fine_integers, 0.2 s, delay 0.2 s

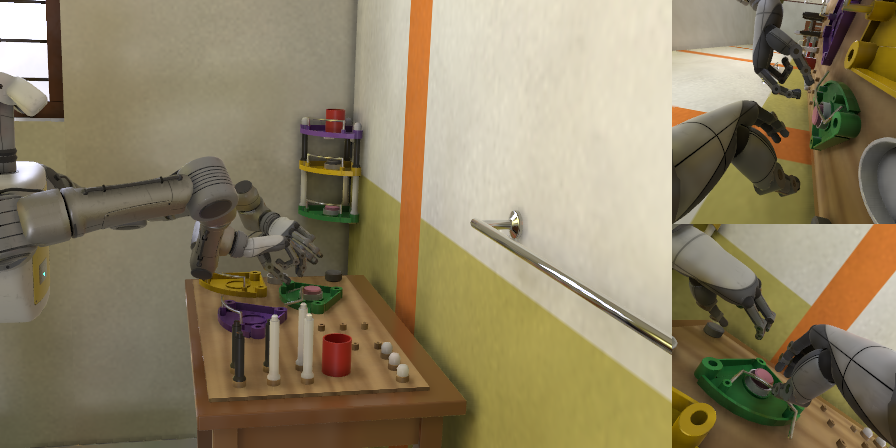R 680 220 81, 56 3 -83, 83 4 56, 18, tips 16 34 135, 26 68 135, 7 68 135, -11 43 71. L 753 334 90, 75 -31 -58, 5 90 -43, 64, tips 12 -11 134, 26 -91 136, 7 -90 136, -11 -43 72. Base. Camera 364 -1765 663, 20 95 -22, 98 -20 3
68032,22001,8137,18363,19364,5993,1777,1574,3375,13461,2572,6763,13544,652,6780,13542,-1087,4301,7135,75299,33408,9013,-1736,22349,-5251,6357,1204,-1079,13421,2600,-9066,13593,678,-9045,13596,-1075,-4302,7165,0,0,0

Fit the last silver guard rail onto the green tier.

68804,21840,6883,19489,16478,5970,1781,1540,3338,13464,2605,6760,13517,726,6719,13551,-1091,4337,7069,75301,33390,9009,-1733,22345,-5260,6376,1244,-1028,13421,2599,-9076,13594,676,-9050,13597,-1076,-4296,7165,-3,4,0
